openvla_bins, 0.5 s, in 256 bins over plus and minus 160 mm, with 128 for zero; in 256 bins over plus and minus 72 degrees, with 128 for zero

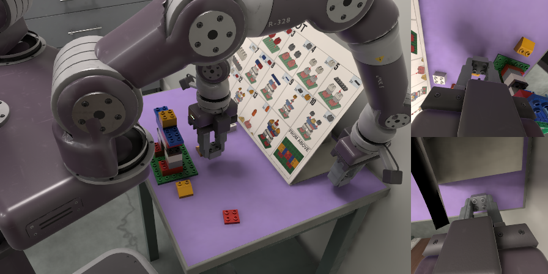R 294 81 820, -10 60 79, 90 -28 33, 30. L 15 24 867, -1 74 67, -87 32 -38, 30. Base. Camera 649, 2 -75 -67

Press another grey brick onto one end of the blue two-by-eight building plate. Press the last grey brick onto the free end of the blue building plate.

44 120 108 128 128 128 0 112 87 117 129 64 71 0 128 128 128
